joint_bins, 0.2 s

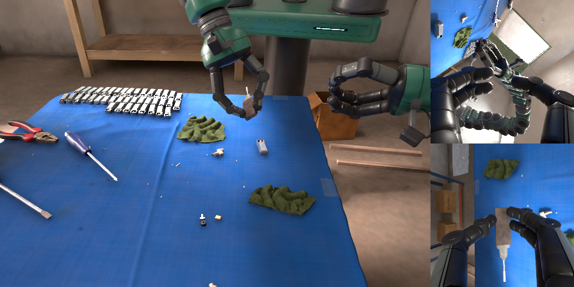R joints 0 15 -10 24 76 13 31, 699 23 810, 28 49 -83, 28 -87 -42, 15, tips 0 -17 145, 12 14 146, -12 16 146. L joints 10 26 11 12 63 36 86, 726 157 878, -1 -99 -10, 59 -9 80, 23, tips 0 21 129, 12 -19 130, -12 -20 130. Camera 1211 145 1088, -77 -29 -57, -33 94 -2

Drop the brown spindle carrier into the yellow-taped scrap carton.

116 126 122 131 131 119 134 0 128 128 128 128 128 128 128 128 128 126 128 130 128 127 128 102 47 128 128 128 128 128 128 128 128 128
